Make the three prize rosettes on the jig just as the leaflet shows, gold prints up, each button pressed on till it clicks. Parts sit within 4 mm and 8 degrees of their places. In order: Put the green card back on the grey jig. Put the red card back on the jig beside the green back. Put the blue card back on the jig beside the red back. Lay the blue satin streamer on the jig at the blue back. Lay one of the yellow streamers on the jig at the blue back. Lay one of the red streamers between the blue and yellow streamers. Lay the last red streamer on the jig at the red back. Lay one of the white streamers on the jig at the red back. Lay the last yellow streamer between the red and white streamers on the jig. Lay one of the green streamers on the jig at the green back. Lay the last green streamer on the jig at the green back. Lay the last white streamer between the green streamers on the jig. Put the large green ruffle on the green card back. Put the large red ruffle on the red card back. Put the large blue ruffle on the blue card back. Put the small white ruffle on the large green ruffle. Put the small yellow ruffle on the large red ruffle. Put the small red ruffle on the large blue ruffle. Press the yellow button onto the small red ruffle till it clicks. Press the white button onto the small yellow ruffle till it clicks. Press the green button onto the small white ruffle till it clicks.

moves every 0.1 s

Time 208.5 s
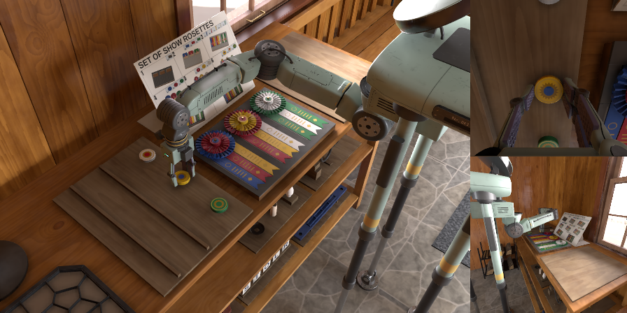C546 R460771494500600500565500576050e527712555

R505458507e508478503
R512458517e514478512
R521470529e522484526
R530484539e530490537
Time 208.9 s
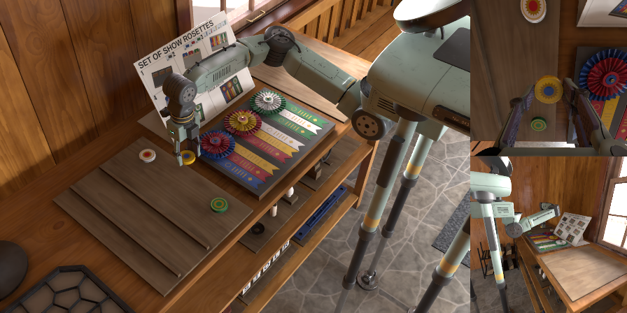C546 R467757502499600500565500576050e532703561

R533496544e534495541
R534499545e537497540
R534502544e538500537
R532504543e539502534
